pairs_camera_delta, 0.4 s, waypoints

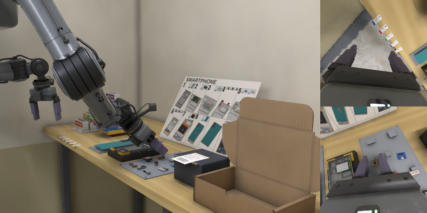R 1 148 1163, 66 64 41, 42 14 -90, 32. L -464 43 1387, 8 97 25, 96 0 -29, 94. Base. Camera 1180, 0 -99 -15

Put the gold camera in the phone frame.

R: position x=+1 y=+14 z=+2 rotation rx=+0.0 ry=+0.5 rz=+0.1 | L: position x=+0 y=+0 z=+0 rotation rx=+0.0 ry=+0.0 rz=+0.0 | base forward=+0 left=+0 turn_left=+0.0
